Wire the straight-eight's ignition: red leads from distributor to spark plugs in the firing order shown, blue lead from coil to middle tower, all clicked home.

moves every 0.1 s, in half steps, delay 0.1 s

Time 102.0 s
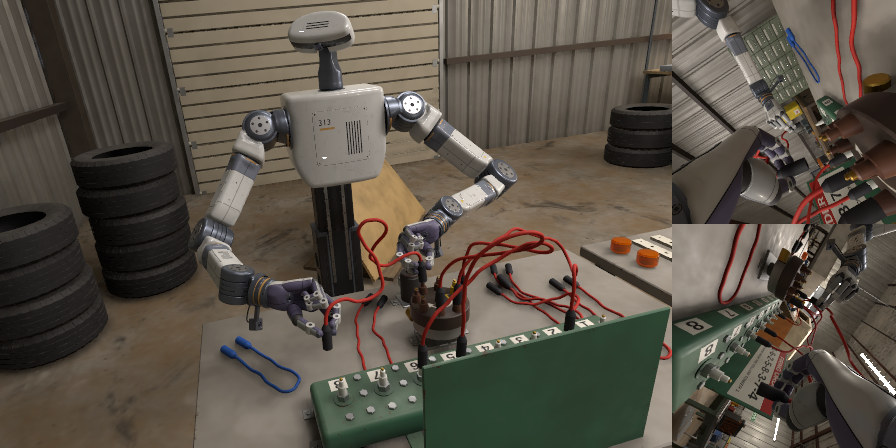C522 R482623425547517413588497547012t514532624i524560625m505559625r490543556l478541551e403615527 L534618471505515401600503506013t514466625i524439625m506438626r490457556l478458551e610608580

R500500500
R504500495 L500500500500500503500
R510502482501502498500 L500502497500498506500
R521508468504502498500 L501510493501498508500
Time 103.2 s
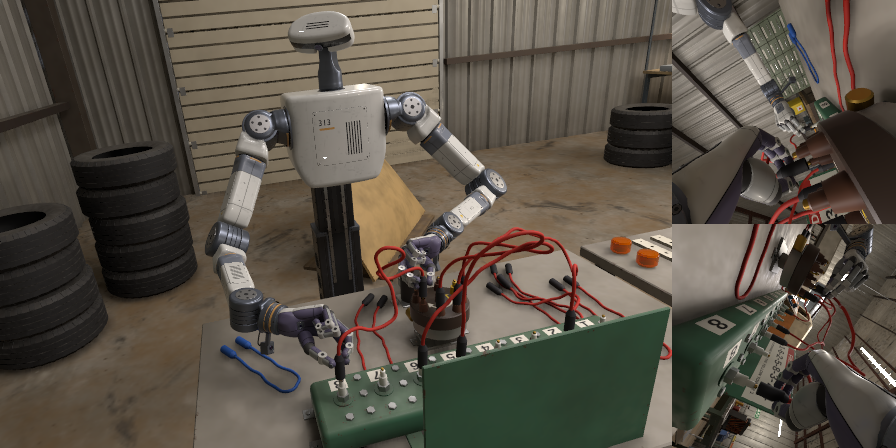C522 R486634417546519413589493546013t515532624i525560625m506559625r490543556l478541551e415616521 L535627469506516402599512508013t514466625i524439625m506438626r490457556l478458551e604616584

R500514500 L500512500
R500508500 L500506500
R500506500
Rt504520493i498490497m499488494 L500502500
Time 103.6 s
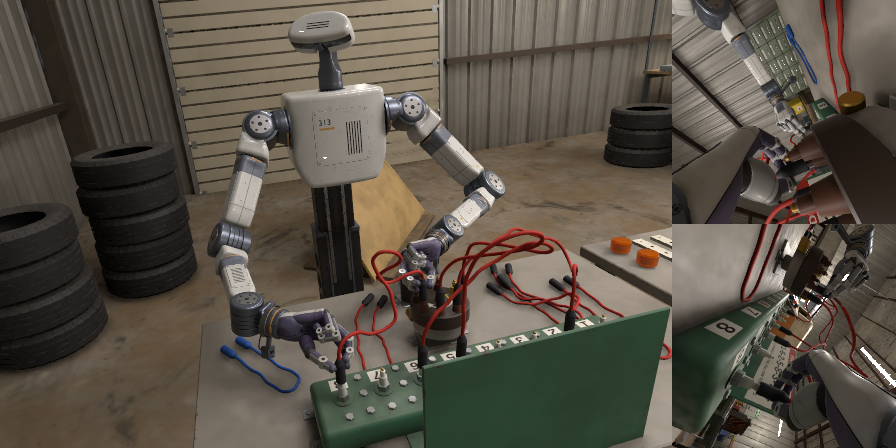C522 R487636417546519413589493546013t515532624i525560625m506559625r490543556l478541551e416617522 L535629469506516401599512508013t514466625i524439625m506438626r490457556l478458551e603617584

Rt504523492i497489497m499487494
Rt505525490i497488496m499486493
Rt506529488i497486494m499485492 Lt504478492i498511496m500511495
R498506499502500501500t508541478i496479490m499478487 L501504498t506469486i497516494m499516492
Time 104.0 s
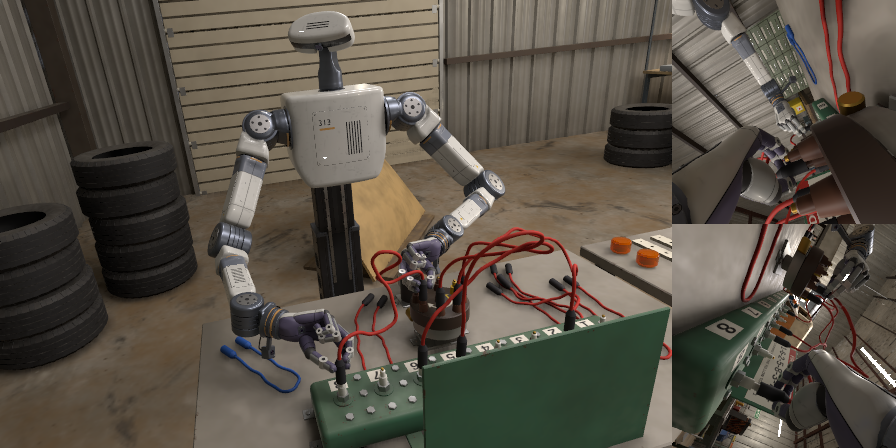C522 R487636417546519413589493546012t514532624i524560625m505559625r490543556l478541551e416617522 L535629469506516401599512508013t514466625i524439625m506438626r490457556l478458551e603617584

R498510499t508543476i496478490 L501508498t506467485i497517494m499517492
R498516496t509544475m500478487 L503514497t507465483i497518493m499518491
R498522496502500501500i498477490m499477487 L505518497503500500500t508461480i497521492m499520490
R497526495503500503500 L507522495t509458476i497523490m499522488
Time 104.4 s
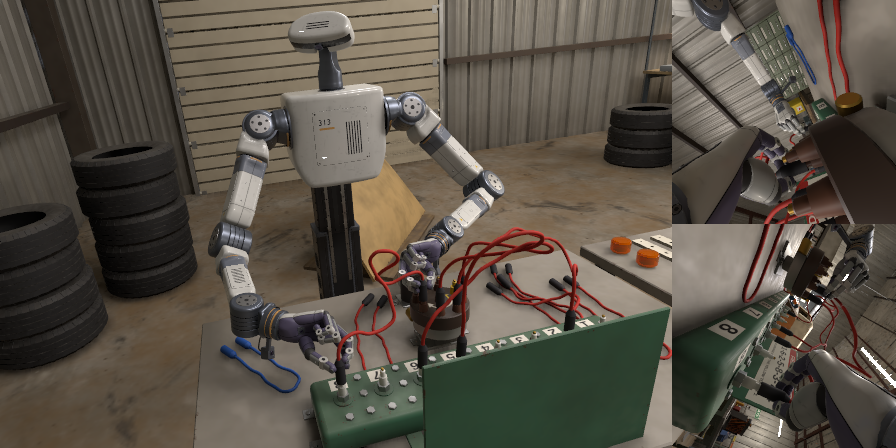C522 R486637417546519413589493546011t514533624i521560625m505559625r490543556l478541551e417617522 L535630469505516401599512507012t513465624i523439625m506438625r490457556l478458551e603617584

R497530495 L508524494506498500500t509457474i496524489m500523487
R497536492505500504500 L509530492
R495542490 L514536491507496498500m499524487
R495544490506502505500t508543475m499477487 L516538490t508458475i489520491m498523488
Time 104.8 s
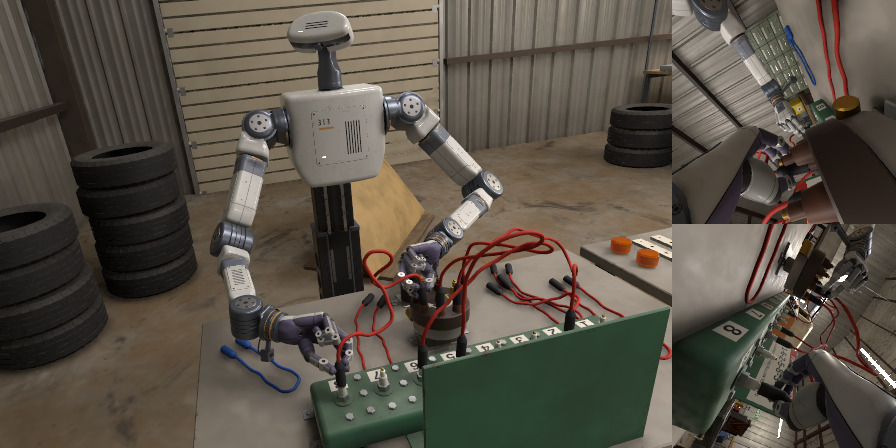C522 R486638416547519414588493546011t514534624i523560625m506559625r490543556l478541551e418617521 L534631469505517402599513507010t513464624i531441625m507437625r490457556l478458551e602617584

R495546490 L516538490
R495540490 L515536492507498495500
hold
Li491523490
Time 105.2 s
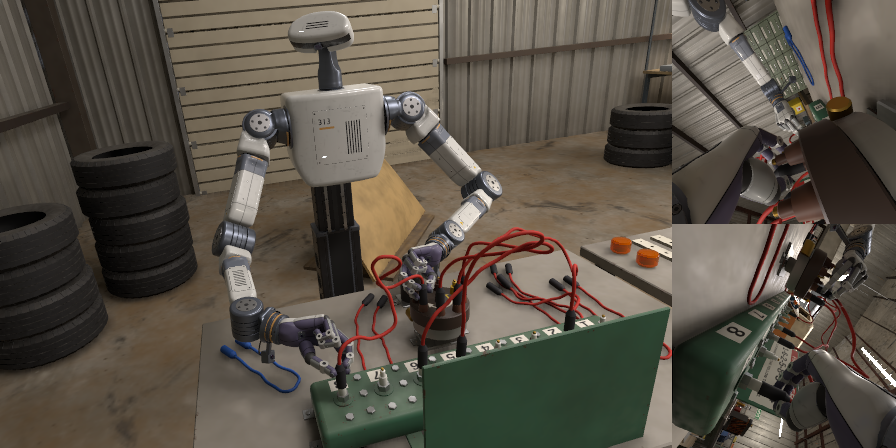C522 R486639416546519414589493546011t513534624i523560625m506560625r490543556l478541551e419617520 L535633469505517402599513508010t510463623i529439626m501437626r490457556l478458551e602618584

hold
hold
hold
hold
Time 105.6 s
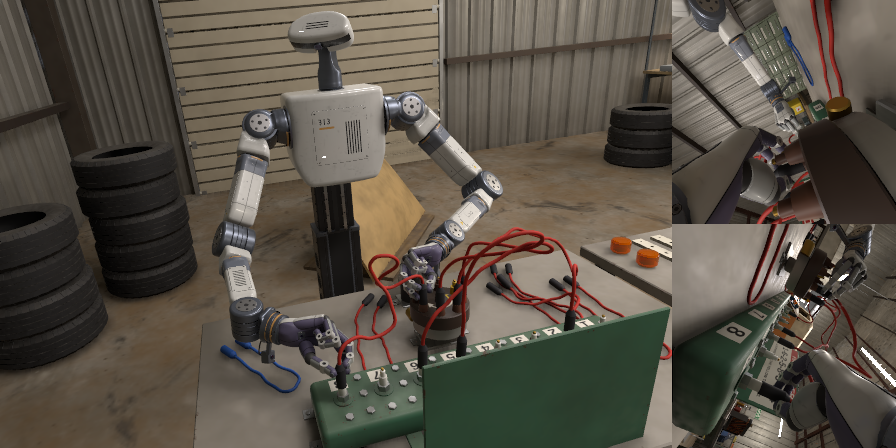C522 R486639416546519414589493546011t513534624i523560625m506560625r490543556l478541551e419617520 L535633469505517402599513508010t510463623i528439626m501437626r490457556l478458551e602618584

R495532493 L509522492
R497524495503500505500 L508518494504498498500
R498516496502500504500 L504510495501498498500
R500506500502500501500 L501502498
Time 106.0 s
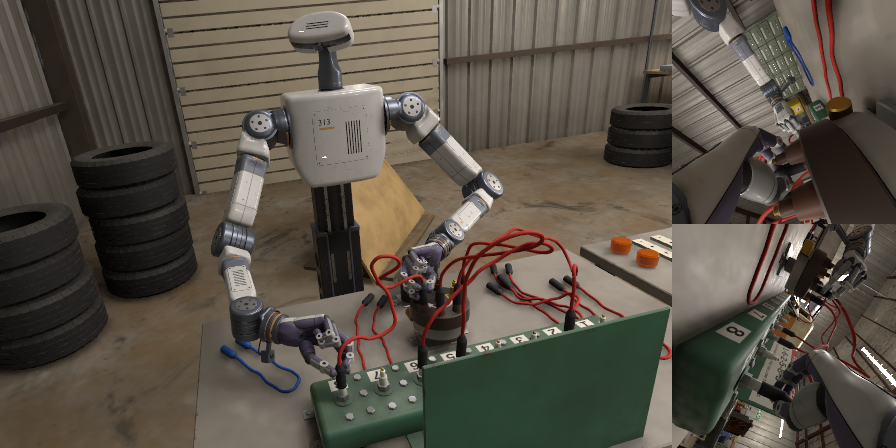C522 R486639416547520414588493546011t514534624i523560625m506559625r490543556l478541551e419617521 L535633468505518402599513508010t510463623i528439626m501437626r490457556l478458551e602617584

R500500500500500500500 L500496500498500499500
R502494501 L499494502
R502494501 L499494502
Rt506541477i496478490m499479488
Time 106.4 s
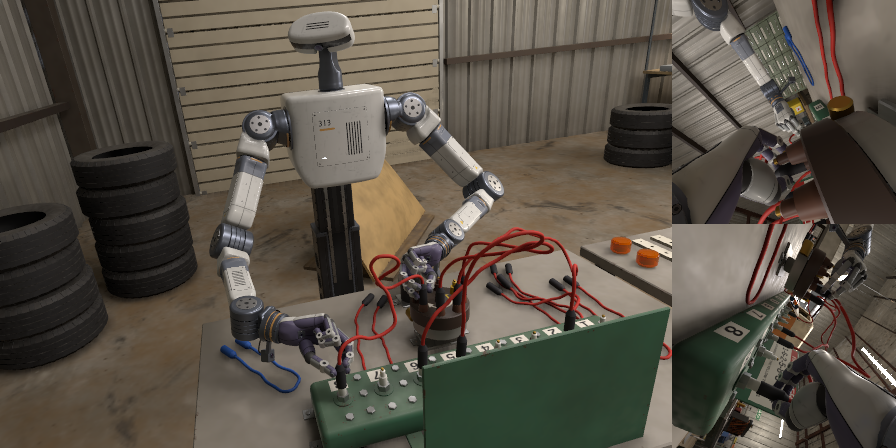C522 R486638416546520414588493546011t515533624i524560625m506559625r490543556l478541551e417618522 L535632468505517402599513508010t512463623i529439626m502437626r490457556l478458551e603618585

R502494501498500499500t504534483i497482492m499483491l500501499 L499494502
Rt504536482i496481492m499482491
Rt505540479i495479491m499480490 L499494502497500500500
Rt505544475i495477490m499478488 Lt508458475
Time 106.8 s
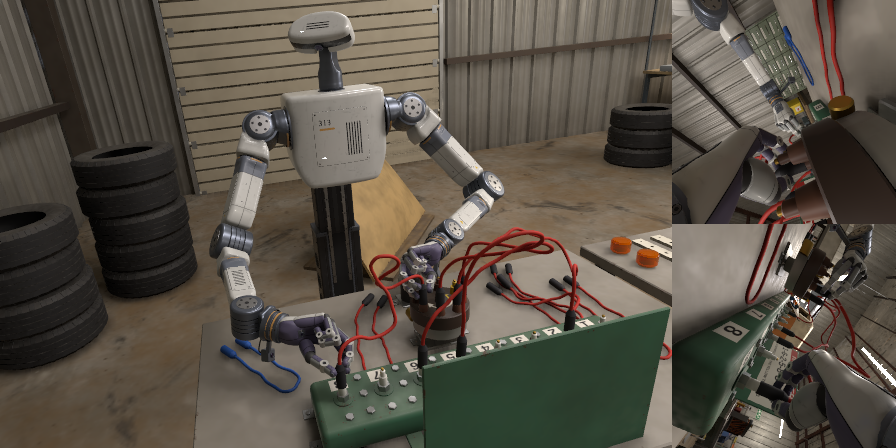C522 R486638416546520414589493546011t515533624i524560625m503558625r490543556l478542550e417618522 L535632468506517402599513508010t512464624i529439626m502438626r490457556l478458551e603618585

Rt507545475i496475489m501477487l501500501
Rt505541478i499477490m498480488r500500501 L499496502t504476490i495512496m502512495
Rt502522491i501489496m500492495r500499502l501498503 Lt501500500i500500501m500501500
Rt499499499i499505499m501507499r500498505l501497505 Lt500502500i500498500m499498500
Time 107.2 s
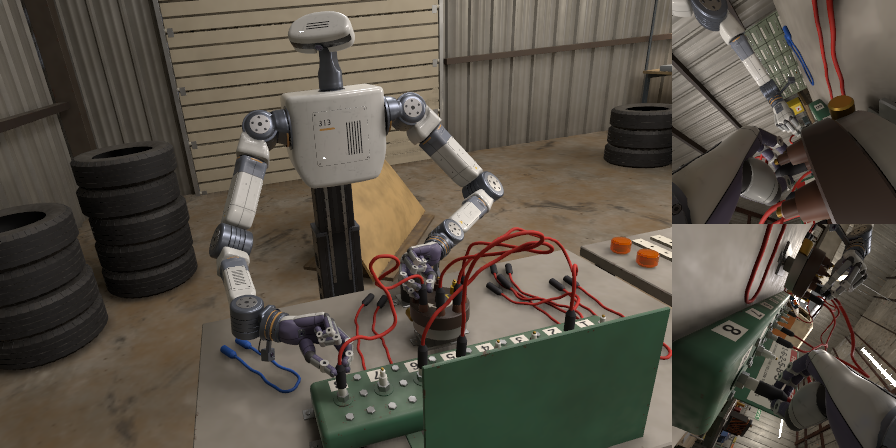C522 R487637416547519414588493546011t518533624i524560626m505558625r490543557l478542551e417618522 L535632468506516402599513508012t512465624i529438626m502437626r490457556l478458551e602618585

Rt497490500i500510500m501513500r500498508l501498507 Lt500504500i501496500m499496500
Rt497489500i500511499m500513500l500499506 L500502503t500508500i499494499m500493500r500501502l500501501
R500502503t498490500i500508500m500508501r500499505 Lt501508500i497496499m503496500r500503503l501503503
Rt499497500i500503500m500502500r500500502 Lt502505500i496499499m503500499r500502506l500502505
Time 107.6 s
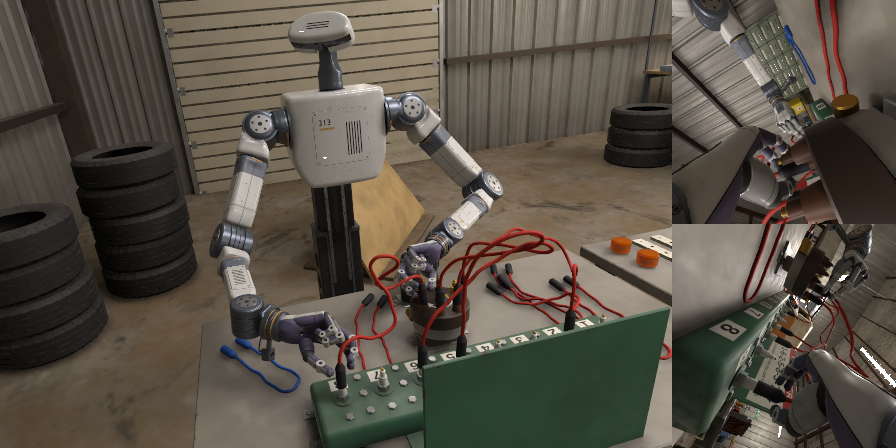C522 R487637416547519414588493546031t515524624i524570625m506570625r490541564l478539558e417617522 L534631469505516401599513508023t513471624i529433626m502432626r490458557l478459552e602618585

Ri500500501r500500501 Lt502501500i496501500m503502499r500501504
Rm500499500l501500501 Lt501499500m502502499
Rt500501500i500499500 Lm502501500r500500502l501500502
R496498507502500501500e485496502 L501498508501500498500
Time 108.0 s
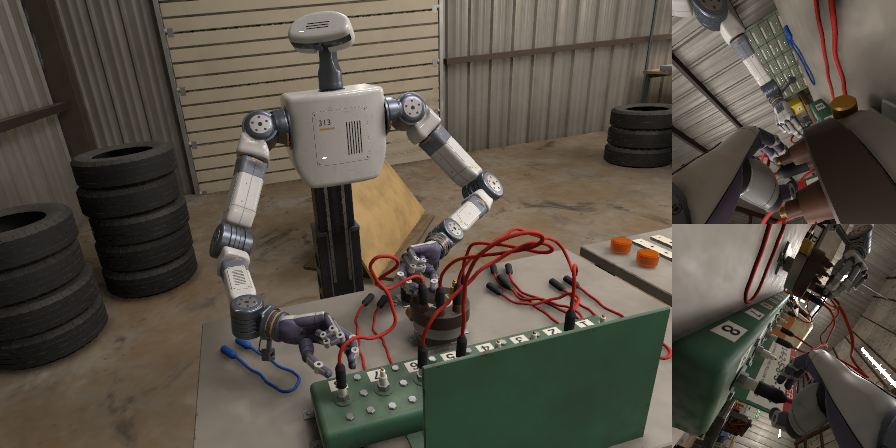C522 R487637417547519414588493546033t515523624i524571626m506571625r490541566l479539560e417618522 L535631469506516401599513508025t515473624i524433625m505433625r490459561l478461556e602618585

R490490518503500503500e468496509 L499492523503500500500r500500502
R481480531506500502500e447496517 L496482544504500501500r500500502l500500502
R473472546507500504500 L493474563506500502500r500500502
R467466559510500506500 L493470574509500502500r500500502l500500502
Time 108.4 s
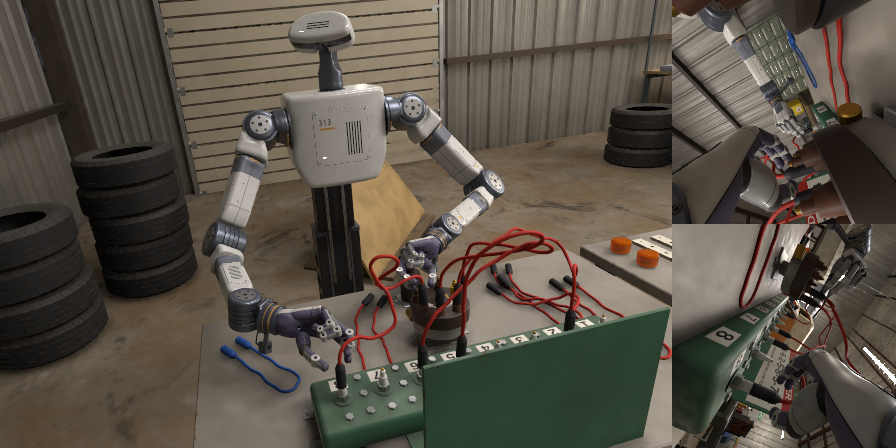C522 R484635420546522414589493546033t515523624i524570625m506570625r490541566l479539560e412617524 L534629474506518402599513508024t515473624i524434625m506434625r490459564l479461558e604617588

R465464570515498508500 L494470577509498502500r500500502
R465468579516498509500 L495470578510498501500
R467476591520498510500 L494468580511498502500
R474484602525498511500e403440532 L495466573517500505500
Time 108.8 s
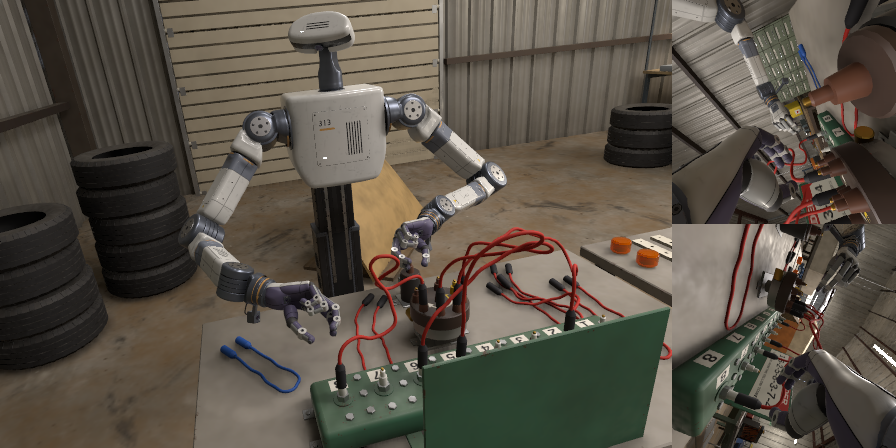C522 R478629434545532417589494546033t515523624i524570625m506570625r490541566l479539560e396613530 L534624489506524403599513510024t515473624i524434625m506434625r490459566l479461560e609614597

R481486609529498515500e406424521 L497464561527498508500
R490490608534498516500 L503468545537498509500
R499492601537498519500 L505478531542496510500
R507494592537498519500 L507490522543496509500
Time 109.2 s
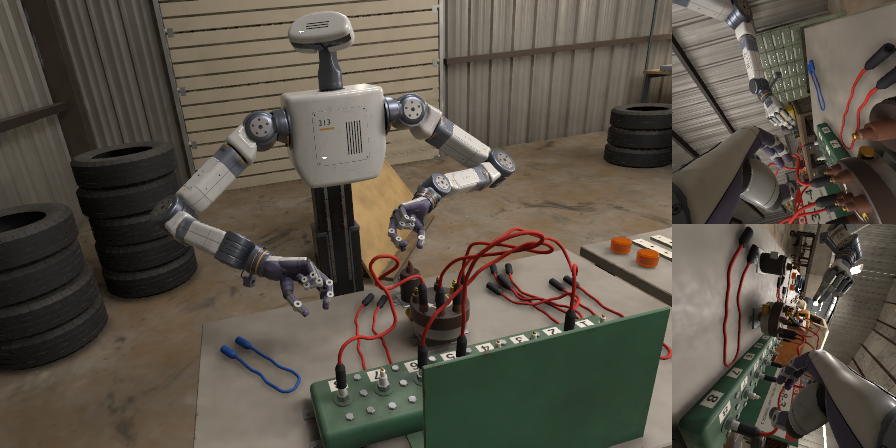C522 R475627458541555427589493545033t515523624i524570625m506570625r490541566l479539560e376597536 L534618501506546411598516514024t515473624i524434625m506434625r490459566l479461560e618602598

R514492584537498519500 L508494521542496510500
R518494582538500517500 L509496524543498511500
R522494578538500517500 L510498525543498511500
R524496572537500519500 L510502525543498511500
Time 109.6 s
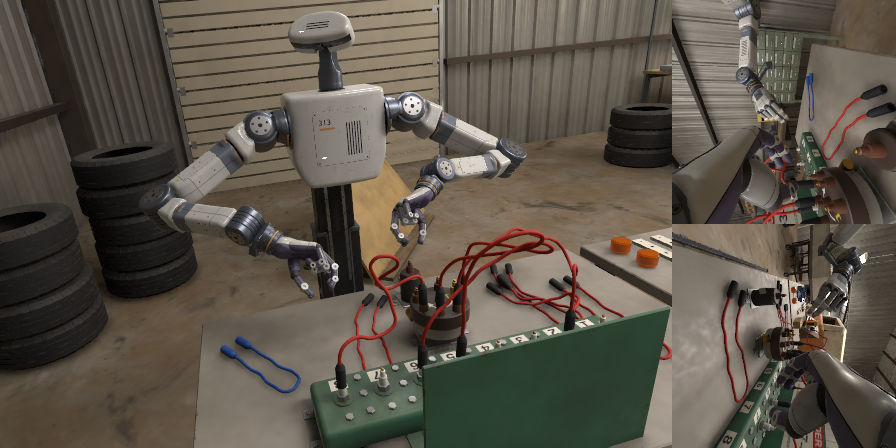C522 R478627472535573441590493544032t515523624i524570625m506570625r490541566l479539560e373592534 L535618505504566425596517520024t515473624i524434625m506434625r490459566l479461560e622596594

R528494568537498519500 L510504525543496511500
R531496565537498519500 L510506525545496510500
R532496563537498519500 L509508526543496509500
R534498562537498519500 L509510526542498510500
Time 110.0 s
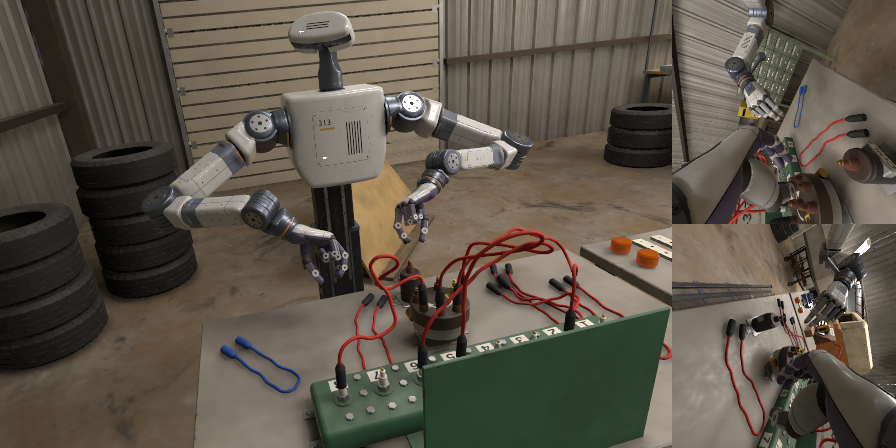C522 R483627486525588461590493543032t515523624i524570625m506570625r490541566l479539560e377592529 L537619511501585447595516527024t515473624i524434625m506434625r490459566l479461560e625589590

R534498562537498519500 L510510528543496511500
R536498561537498519500 L512512526543496511500
R536498561537498519500 L512512529543496511500
R535498560537500519500 L512514529542498510500
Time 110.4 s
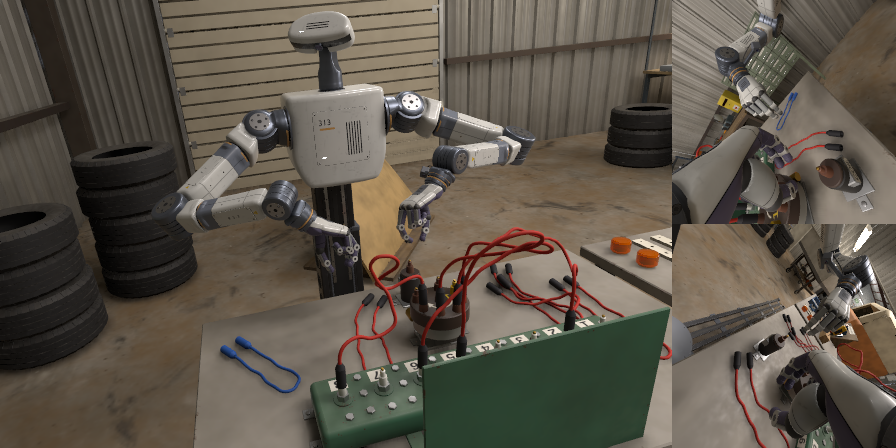C522 R489627499514598483590494543032t515523624i524570625m506570625r490541566l479539560e386595522 L539622517496596473593513534024t515473624i524434625m506434625r490459566l479461560e626585589

R535500560537500519500 L512514529543498511500
R533500559535498518500 L510514528542498510500
R533500559535498518500 L509514526540496509500
R529500549529498515500 L509514524533496508500
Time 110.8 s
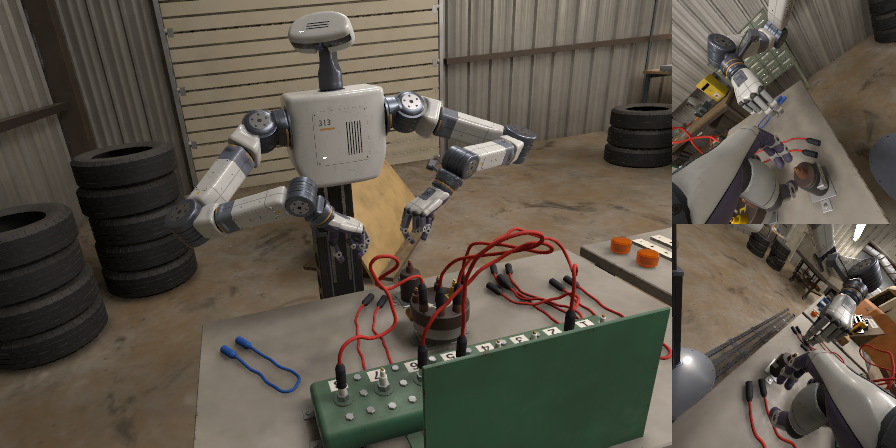C522 R496627511503600507591494542032t515523624i524570625m506570625r490541566l479539560e396598515 L541625524490600500592509538024t515473624i524434625m506434625r490459566l479461560e626584588

R521500537522500511500 L507512519527498505500
R511500521513500506500 L505508512517500505500
L500504506509500502500
hold
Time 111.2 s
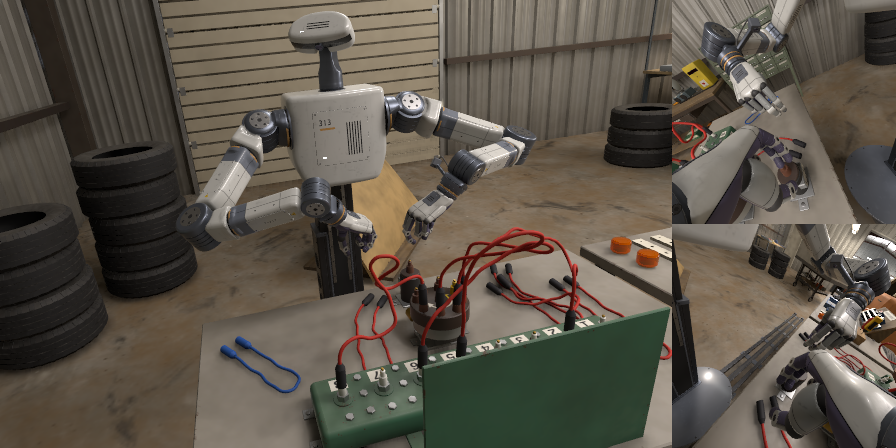C522 R499627518496598521591495541032t515523624i524570625m506570625r490541566l479539560e403600512 L542627528487598516591506540024t515473624i524434625m506434625r490459566l479461560e626584587

R500500500 L500500500
hold
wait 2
B500503500
B500512500
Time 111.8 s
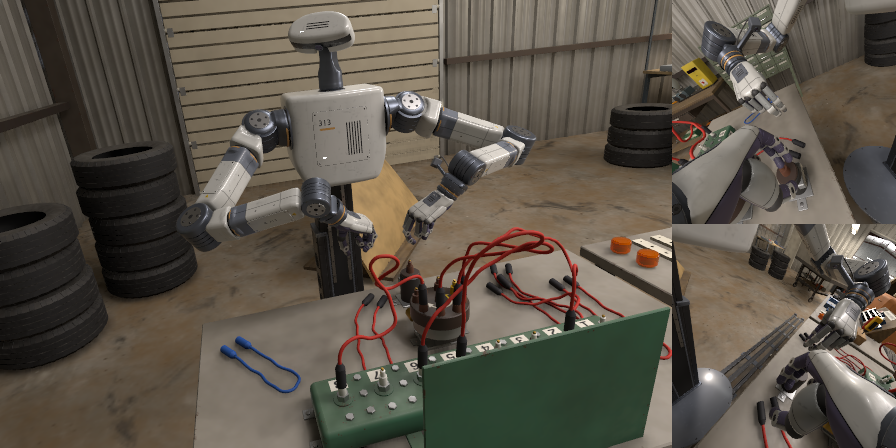C522 R499627518496598521591495541032t515523624i524570625m506570625r490541566l479539560e404600512 L542627528487598517591505541024t515473624i524434625m506434625r490459566l479461560e626585587

B500526500
B500539500
B500551500
B500560500
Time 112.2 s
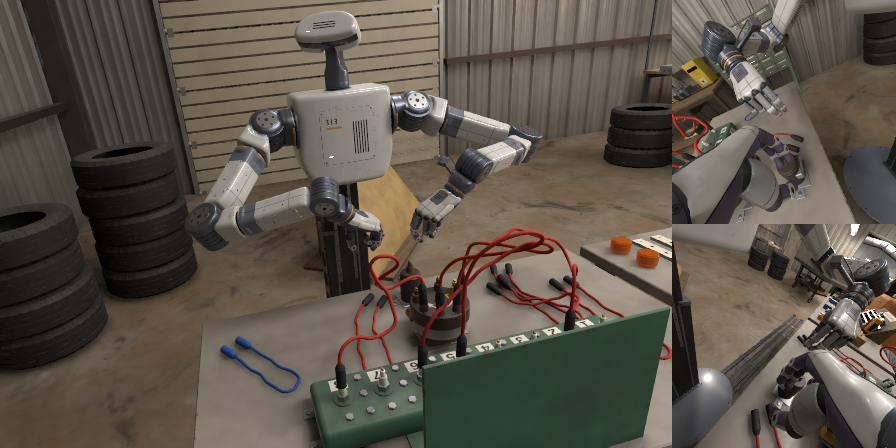C522 R510627520497598521591494541032t515523624i524570625m506570625r490541566l479539560e418600516 L553626530487598517591505541024t515473624i524434625m506434625r490459566l479461560e640585591

B500564499
B500566499
B500565499
B500560500
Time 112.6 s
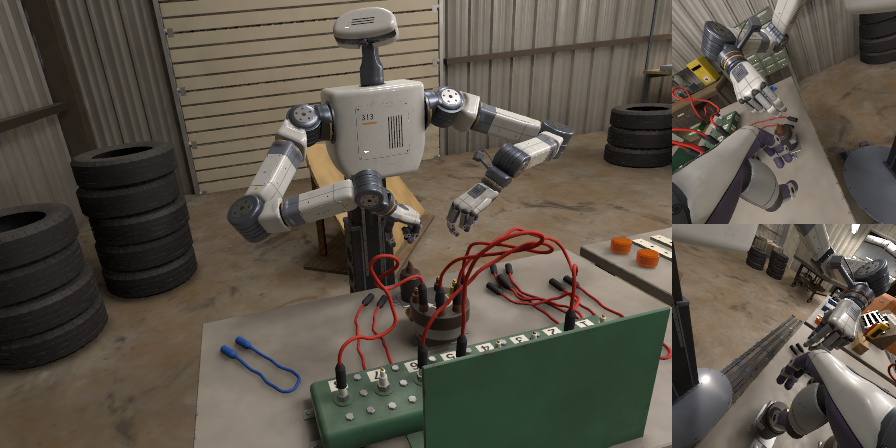C522 R533627526496598521591495541032t515523624i524570625m506570625r490541566l479539560e437600521 L576627536487598517591505540024t515473624i524434625m506434625r490459566l479461560e660585595

B500553500
B500542500
B500530500
B500516500
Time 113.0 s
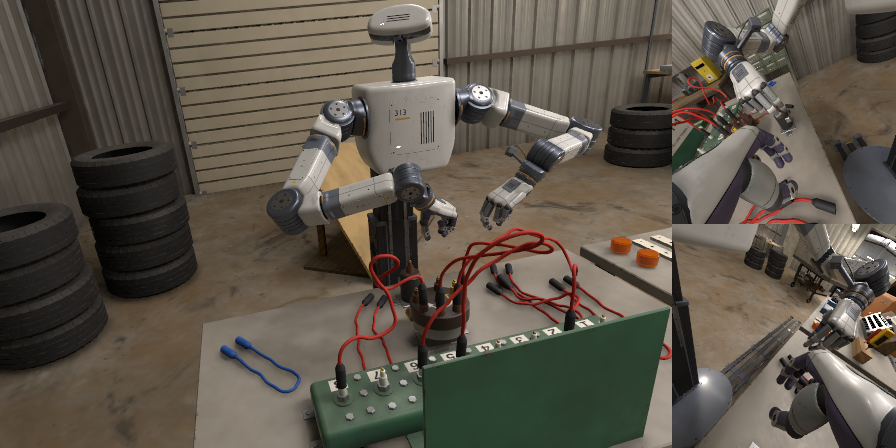C522 R556627531496598521591495541032t515523624i524570625m506570625r490541566l479539560e459600526 L599627541486598517591506540024t515473624i524434625m506434625r490459566l479461560e682584601

hold
hold
hold
hold
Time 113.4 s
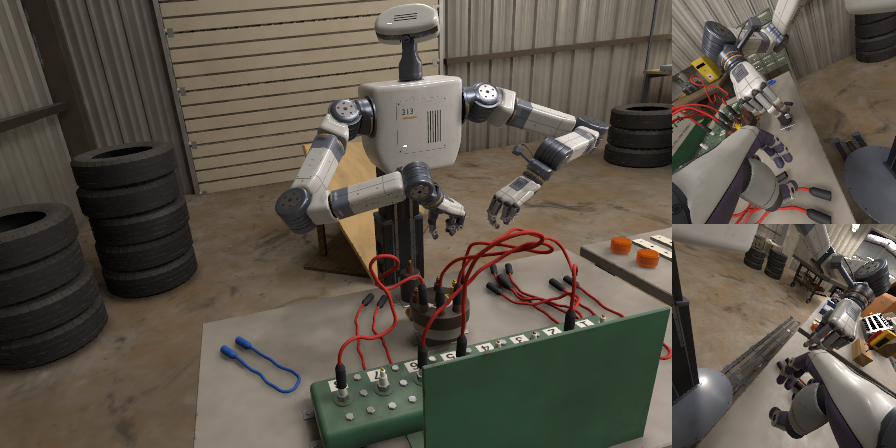C522 R559627532496598521591495541032t515523624i524570625m506570625r490541566l479539560e463600527 L601627542487598517591505540024t515473624i524434625m506434625r490459566l479461560e686585601

R504500501
hold
hold
hold
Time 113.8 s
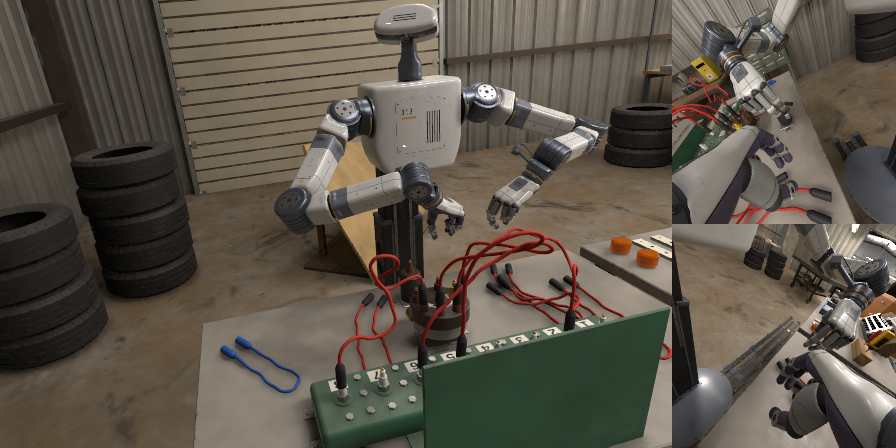C522 R559627532496598521591495541032t515523624i524570625m506570625r490541566l479539560e463600527 L602627542487598517591506540024t515473624i524434625m506434625r490459566l479461560e686585601

R500490494 L499506489t500504500i500496500m500496500
R506480487502500501500 L503516476500502500500
R519478463503500503500 L506534454500504500500
R529490440506498502500 L507548434500506500500
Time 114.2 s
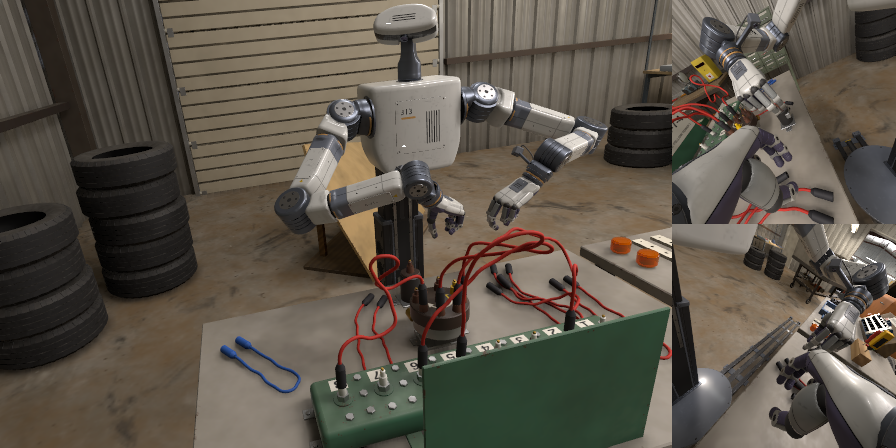C522 R559625531496598521591494541032t515523624i524570625m506570625r490541566l479539560e464600526 L602628540487598517591505540030t515476624i524431625m506431625r490459566l479461560e685586600

R535516424506498502500 L509556417500506500500
R536542420506498502500 L509560412500506500500
R536562425505500504500 L508562419500506500500
R534568431503500503500 L507564432
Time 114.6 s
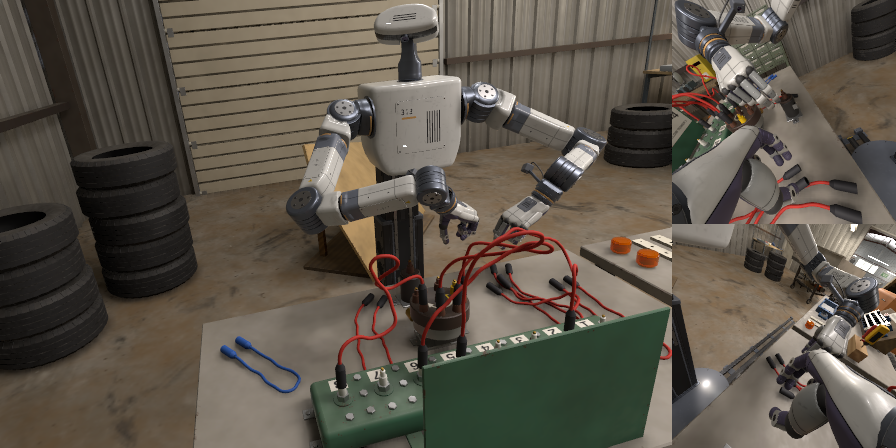C522 R565627519494597525591494542032t515523624i524570625m506570625r490541566l479539560e473599522 L603638526487598518593506537032t515477624i524430625m506430625r490459566l479461560e679593590

R530568439502500501500 L504564453498504499500
R526564443502500501500 L503562473
R519550458502500501500 L502552489
R514532472 L503538497
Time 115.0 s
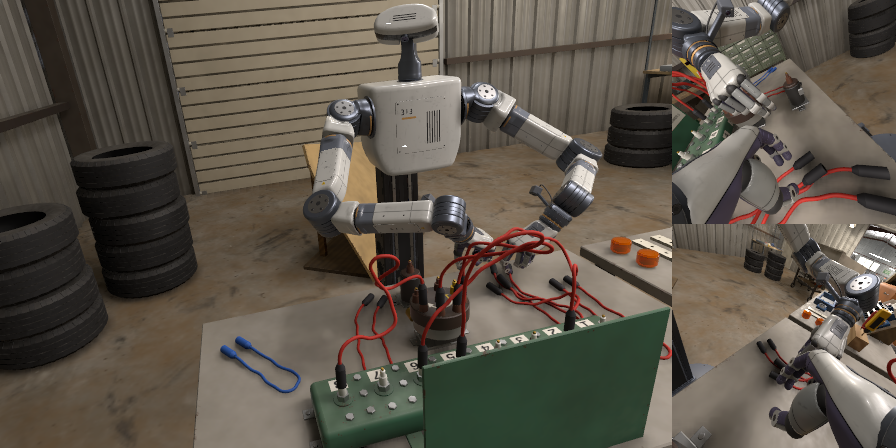C522 R571640506493596528591495542032t515523624i524570625m506570625r490541566l479539560e484601520 L604650516488598518594505534032t515477624i524430625m506430625r490459566l479461560e673599583

R506516487 L500522500
hold
hold
hold
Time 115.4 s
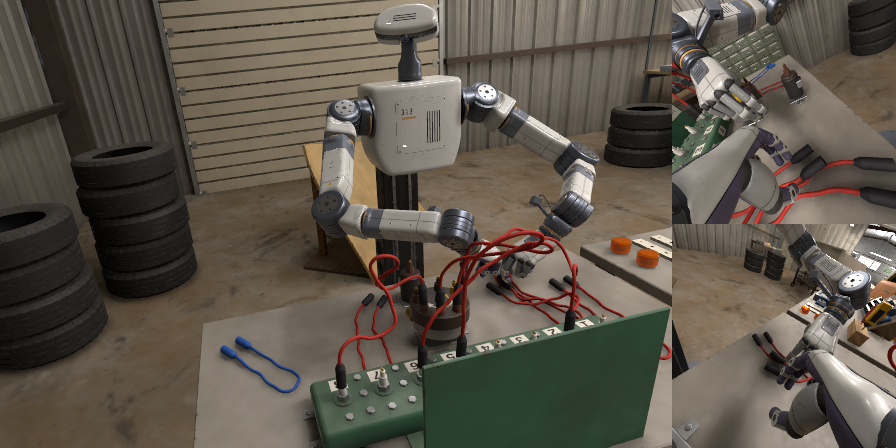C522 R572644502492596528591495542032t515523624i524570625m506570625r490541566l479539560e488602520 L604655515488598518594505534032t515477624i524430625m506430625r490459566l479461560e671601583

L498504506502498501500
L494508513506494502500
L489518525512488505500
L486526531513484506500
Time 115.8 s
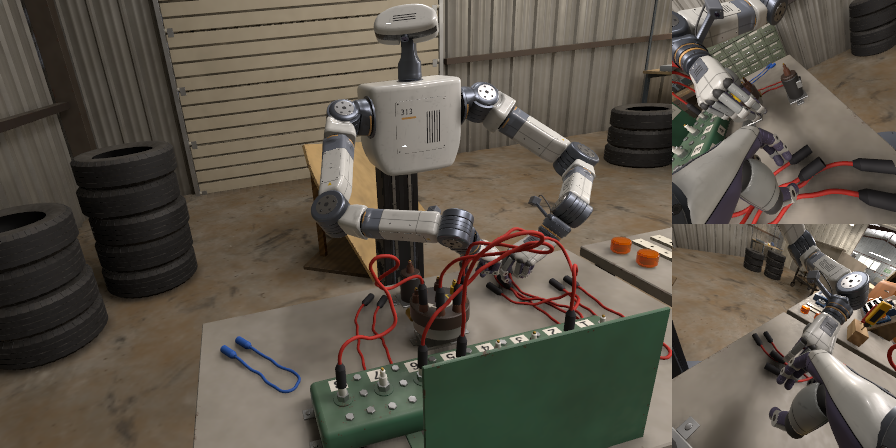C522 R572644502492596528591495542032t515523624i524570625m506570625r490541566l479539560e488602520 L603656516487597519593505535032t515477624i524430625m506430625r490459566l479461560e671601584

L487534526509486505500
L492534515506492502500e499508510
L498530506
R500500500 L500526500
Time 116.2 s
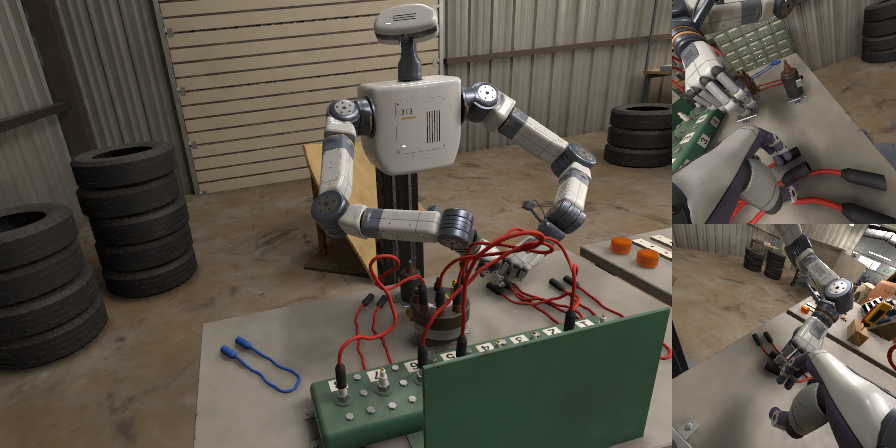C522 R572644502492596528591495542032t515523624i524570625m506570625r490541566l479539560e488602520 L601661521483596524590505543032t515477624i524430625m506430625r490459566l479461560e672603587

hold
L500508500
L499506502m500496501
Lm500496502
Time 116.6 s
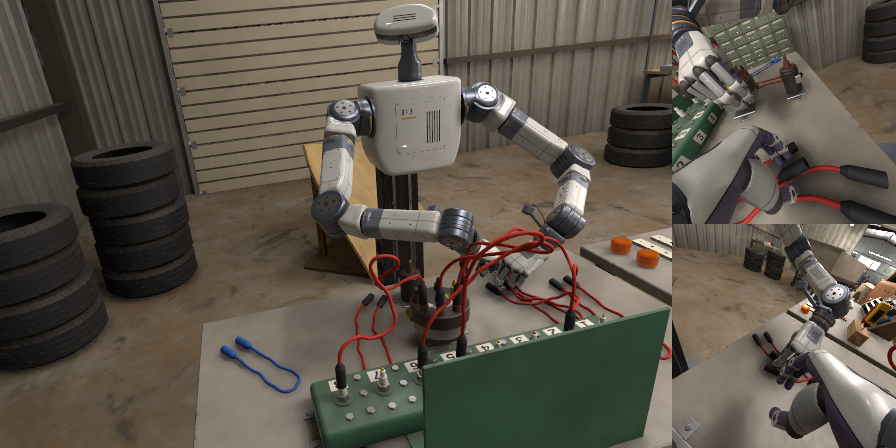C522 R572644503492596528591495542032t515523624i524570625m506570625r490541566l479539560e487602520 L601664521482595524590506544031t515477624i524430625m506432624r490459566l479461560e671604587

hold
Lm500495502
Lm499494502
L500504500500500497500
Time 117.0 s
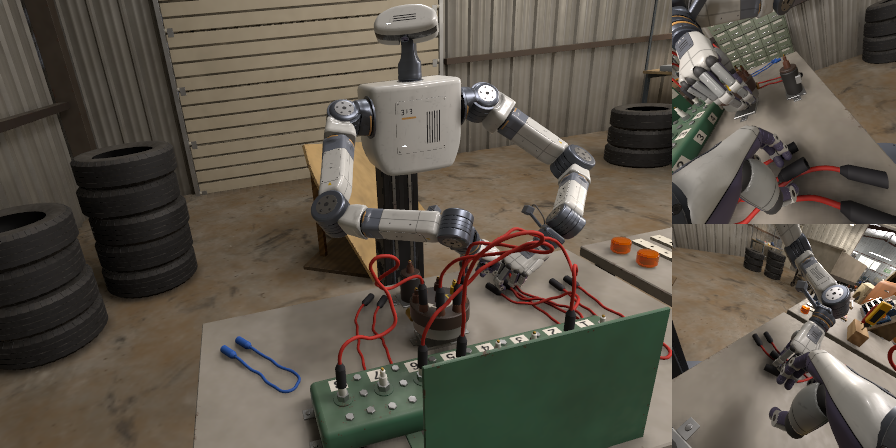C522 R572644503492596528591495542032t515523624i524570625m506570625r490541566l479539560e487602520 L601664521482595524590506544031t515477624i524430625m507432624r490459566l479461560e671604587

L500502500498498496500m499493502
L500502500497498497500
L500502500498498499500m500494502
hold
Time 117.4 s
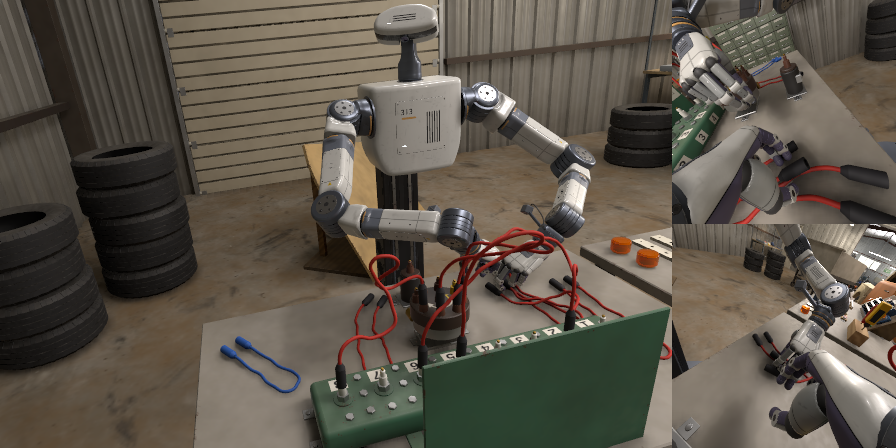C522 R572644503492596528591495542032t515523624i524570625m506570625r490541566l479539560e487602520 L601664521483596522589506544033t515477624i524430625m506429625r490459566l479461560e672604588

hold
Lt500496500i500505500m500504500
Lm500506500
Lt500496500i500506500m500506499
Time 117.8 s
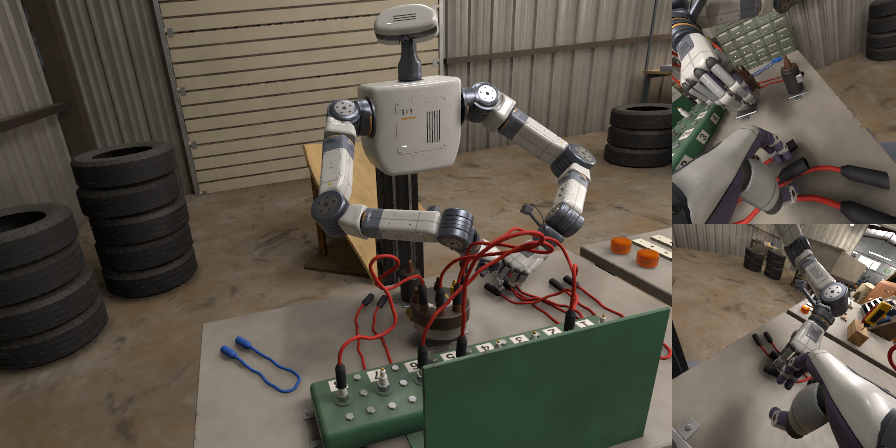C522 R572644503492596528591495542032t515523624i524570625m506570625r490541566l479539560e487602520 L601664521483596522589506545029t515475624i524432626m506430626r490459566l479461560e672604588

Lt500496500i500506500m500506499
Li500506500m500506500
Lt500497500i500506500m500505500
Lt500497500i500506500m500505500
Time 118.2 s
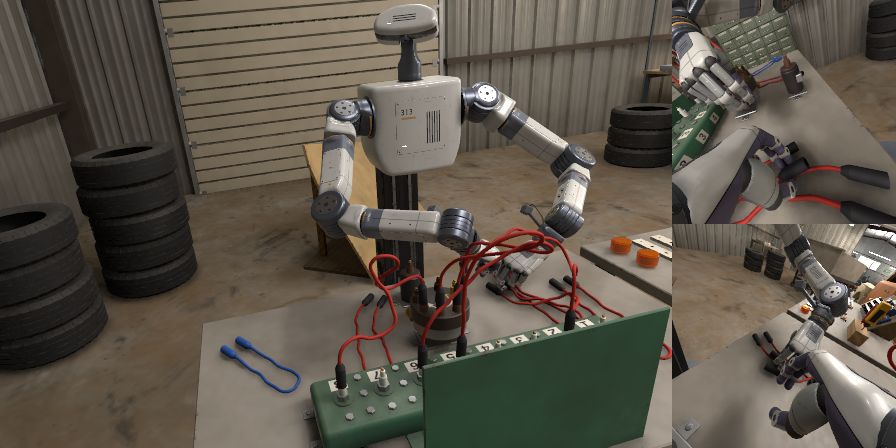C522 R572644502492596528591495542032t515523624i524570625m506570625r490541566l479539560e487602520 L601664521483596522589506545019t515471624i524438626m506437625r490459566l479461560e672604588

Lt500501500i499501500m500505500
Lm500503500
Lt501493498i499505498m500502498r500500499l500500499
Lt502485496i499508497m500504497r500500497l500500497
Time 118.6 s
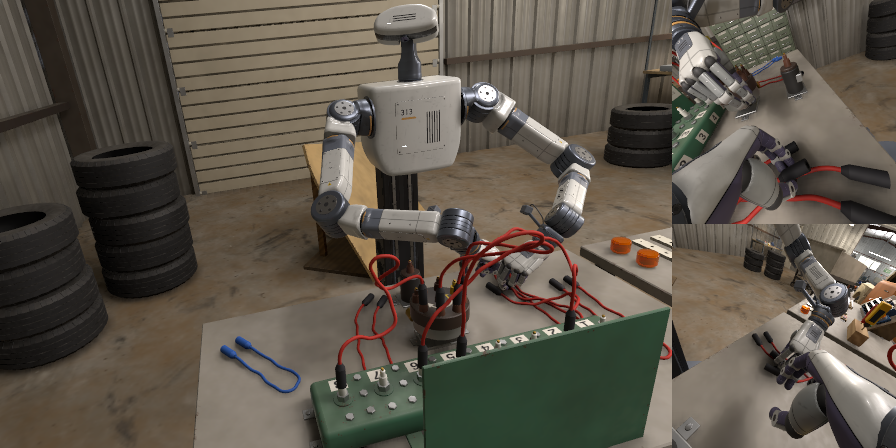C522 R572644502492596528591495542032t515523624i524570625m506570625r490541566l479539560e487602520 L601664521483596522589505545017t515473624i523441626m506441626r490459566l479461560e672604588

Lt502483495i499509497m500505497l501500497
Lr500500497
Lr500500497l501499497
Lm499506498
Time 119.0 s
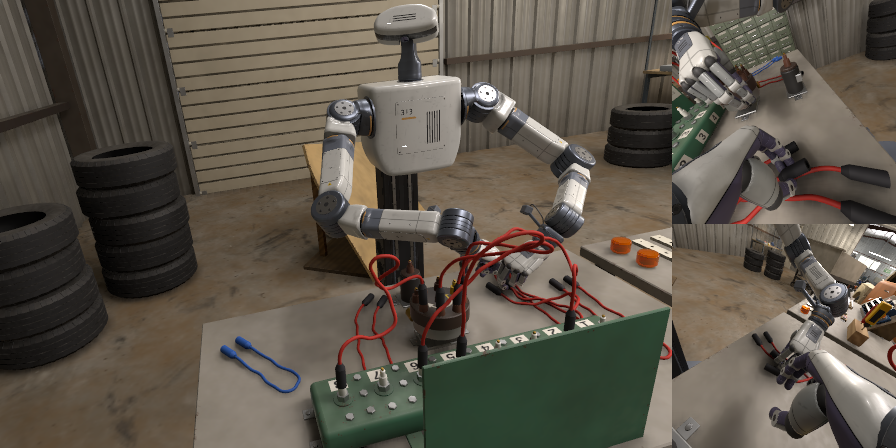C522 R572644502492596528591495542032t515523624i524570625m506570625r490541566l479539560e487602520 L601664521483596522589505545014t515470624i524442625m507441625r490460563l479461557e672604588

Lt502484496i498509497r500500497
Lm499506497r500500497l500500498
Ll500500498
Lt502483495i498510497r500499497l500500498
